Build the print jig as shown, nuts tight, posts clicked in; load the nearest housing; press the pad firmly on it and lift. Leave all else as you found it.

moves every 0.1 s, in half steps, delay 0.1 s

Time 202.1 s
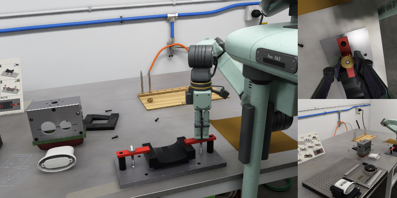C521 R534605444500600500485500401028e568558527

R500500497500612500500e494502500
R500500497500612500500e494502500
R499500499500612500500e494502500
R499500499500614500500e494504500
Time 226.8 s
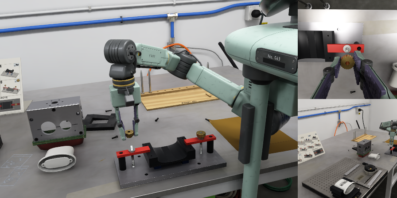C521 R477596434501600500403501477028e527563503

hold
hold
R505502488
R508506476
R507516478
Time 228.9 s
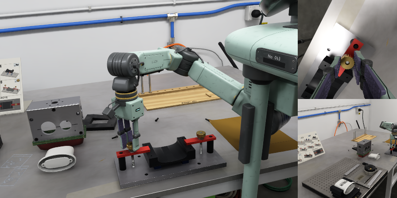C521 R478605430500600500435500576028e529559503

R500500500500612500500e497504500
R501500501500608500500e501496499
R501500501500608500500e497504500
R500500500501608499500e501496499
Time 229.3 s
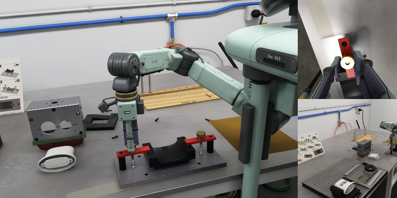C521 R478605430500600500508500600028e529559503

R500500500500608500500e497504500
R500500500500612500500e503496500
R501500501500612500500e497504500
R501500501500608500500e503496500
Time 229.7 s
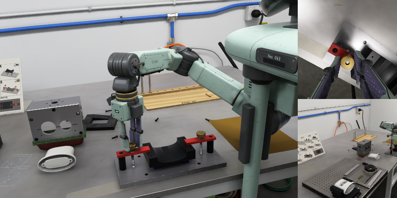C521 R478605430500600500576500564028e529559503

R501500501499610499500
R500500500500604500500e506490497
R500500500500566500500
Re496508501
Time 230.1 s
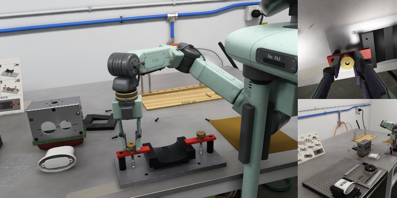C521 R478605430500600500600500492028e530557503

hold
hold
R501500501500500500510
hold
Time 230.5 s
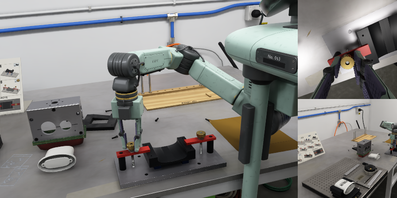C521 R478605430500600500598500482028e530558503

hold
hold
R500500500500494500500
R499500501500456500500
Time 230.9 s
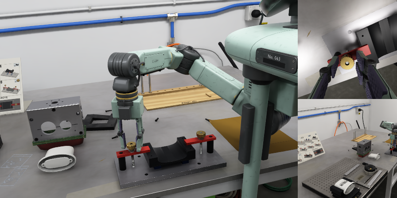C521 R478605430500600500598500482038e530558503

R499500501500414500500
R499500501500392500500e477544502
R500500500500390500500
R500500500500388500500
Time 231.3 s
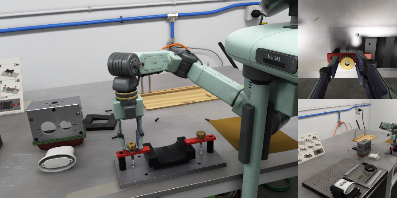C521 R478605431500600500595500531038e528564504

R500500500500388500500e493510498
R499500499500386500500
R500500500501388501500e499498499
R500500500500388500500e500498500
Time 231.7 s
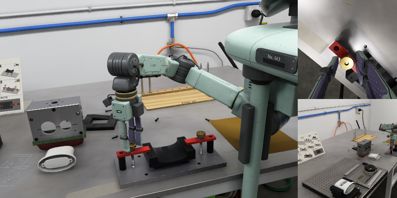C521 R478605431500600500543500590038e525568504

R500500500500390500500
R501500499500390500500e500500500
R500500500500388500500e503494500
R500500500500386500500e506488500
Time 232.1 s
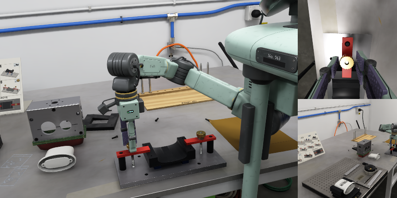C521 R478605430500600500465500594038e525569504

R500500500500386500500
R500500500500388500500e503496500
R500500500500388500500
R500500500500390500500e500500500
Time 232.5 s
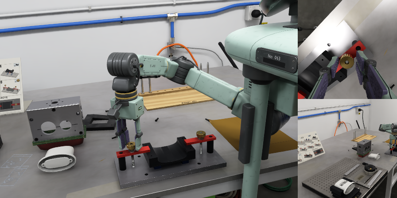C521 R478605430500600500408500539038e525568504

R500500500500386500500e500500500
R500500500500390500500e506490500
R500500500500388500500e503496500
R500500500500388500500e499504501
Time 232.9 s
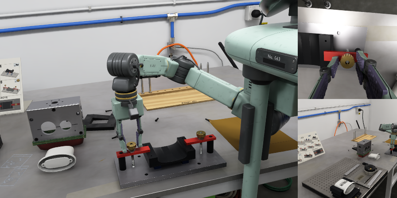C521 R478605430500600500408500461038e525568504

R500500500500388500500e500498500
R500500500500388500500
R500500500500388500500e501500501
R500500500500386500500e500502500
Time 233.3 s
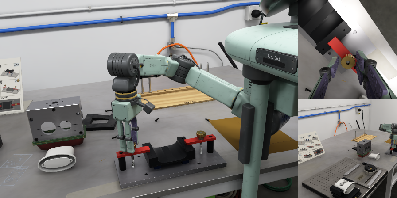C521 R478605431500600500464500407038e525568504

R500500500500388500500e503494500
R500500500500388500500e500500500
R499500501500394500500
R500500500500434500500
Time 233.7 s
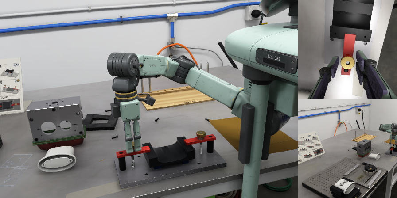C521 R478605431500600500543500410038e525568504

R500500500500476500500
hold
R500500500500500500483
hold
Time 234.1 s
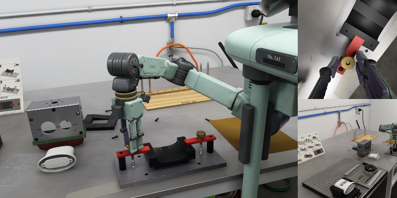C521 R478605431500600500568500426038e524570503

hold
hold
hold
hold
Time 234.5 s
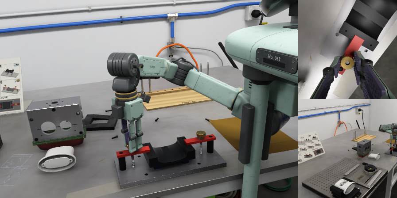C521 R478605430500600500568500426028e524570503

R499500501500508500500
R499500501500546500490
R499500501501586501500
R499500501501610501500
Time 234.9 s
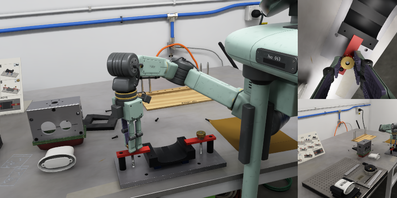C521 R478605430500600500558500419028e524569503

R499500501500614500500
R499500501500616500500
R499500501501614501500e514472498
R499500501501614501500e509482498
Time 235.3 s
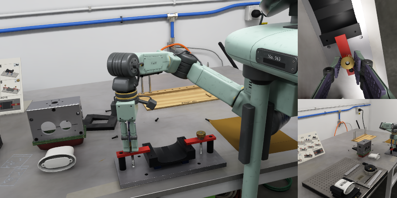C521 R478605430500600500483500402028e528562503

R499500501500614500500e503496500
R497500503500612500500e501496499
R497500503500614500500e500500500
R498500504500614500500e501496499
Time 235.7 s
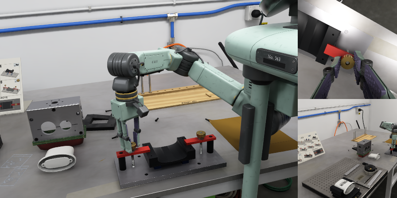C521 R478605430500600500417500444028e529560503

R498500504501614499500e500500500
R498500504501614499500e501496499
R498500504501616499500e499500499
R500500503501616499500e500498500
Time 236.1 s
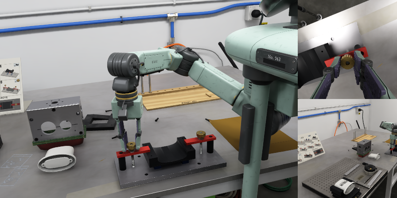C521 R478605430500600499402500522028e529560503

R500500503501614499500e496508501
R500500503501614499500e500498500
R500500503501616499500e497504500
R500500503500614500500e503494500
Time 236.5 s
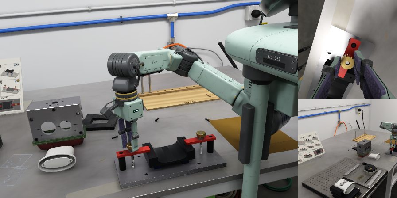C521 R478605430500600500449500586028e529560503

R500500503500614500500e500502500
R500500503500614500500e503496500
R500500503500614500500e499504501
R500500503500614500500e503494500
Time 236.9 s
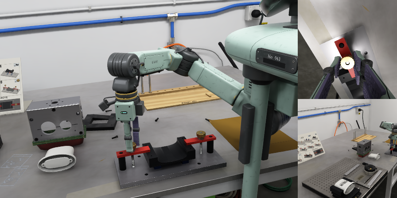C521 R478605430500600500528500596028e529560503

R500500503500614500500e500502500
R500500503500616500500e503496500
R500500503500616500500e499504501
R500500503500616500500e504492499
